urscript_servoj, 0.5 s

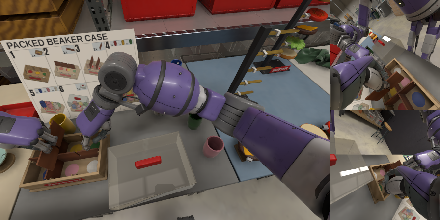R joints 79 10 -63 102 68 -80 -46, 392 135 107, 24 6 -97, -48 87 -7, 0, tips 33 78 95, 29 110 121, 5 40 64, -10 38 59. L joints 80 88 -63 120 114 -65 -74, 356 280 134, 10 5 -99, 10 99 6, 0, tips 15 -40 125, 24 -54 125, 5 -53 124, -10 -43 56. Torso joints 426. Base. Head -10 54. Camera 160 -13 498, 58 -10 -81, -17 -98 0
servoj([1.3741, 0.1675, -1.1010, 1.7889, 1.1924, -1.3977, -0.8029]) # right
rq_move(255) # right
set_thumb([0.033, 0.078, 0.095]) # right
set_index([0.029, 0.110, 0.121]) # right
set_middle([0.005, 0.040, 0.064]) # right
set_ring([-0.010, 0.038, 0.059]) # right
servoj([1.3965, 1.5273, -1.1047, 2.0999, 1.9956, -1.1259, -1.2855]) # left
rq_move(255) # left
set_thumb([0.015, -0.040, 0.125]) # left
set_index([0.024, -0.054, 0.125]) # left
set_middle([0.005, -0.053, 0.124]) # left
set_ring([-0.010, -0.043, 0.056]) # left
set_torso([0.426])
set_base([0.000, 0.000, 0.0000])
set_head([-0.1759, 0.9429])

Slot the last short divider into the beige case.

set_thumb([0.034, 0.078, 0.095]) # right
servoj([1.3828, 1.5139, -1.1139, 2.0923, 1.9724, -1.1188, -1.2816]) # left
set_thumb([0.016, -0.065, 0.114]) # left
set_index([0.021, -0.043, 0.120]) # left
set_middle([0.005, -0.041, 0.118]) # left
